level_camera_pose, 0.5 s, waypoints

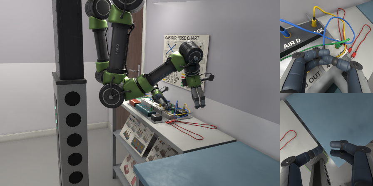R 255 271 859, 24 94 -23, -9 -21 -97, 16, tips 0 -17 130, 12 16 131, -12 16 130. L 199 433 1329, 61 72 -33, -28 -19 -94, 0, tips 0 0 125, 12 -1 128, -12 1 126. Base. Camera 1334, 1 24 97, 100 -3 0
R564568465524594477491479403016t500500500i500500500m500500500 L550608582561572467472481406000t500500500i500500500m500500500 B500500500

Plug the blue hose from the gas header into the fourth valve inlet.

R564568465524594477491478403016t500499500 Lt500513504i500488502m500486504
